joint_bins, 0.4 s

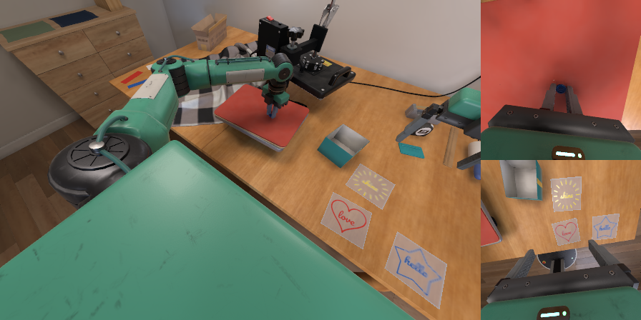R joints 99 39 -81 105 -80 102 -112, 547 -157 339, 0 0 -100, 0 -100 0, 110. L joints 75 46 -79 88 79 -89 28, 648 298 122, 0 0 -100, -23 -97 0, 21. Torso joints 614. Camera 108 44 631, 42 34 -84, 63 -78 0

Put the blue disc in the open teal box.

128 129 128 129 128 128 129 255 137 129 128 132 135 120 133 40 129
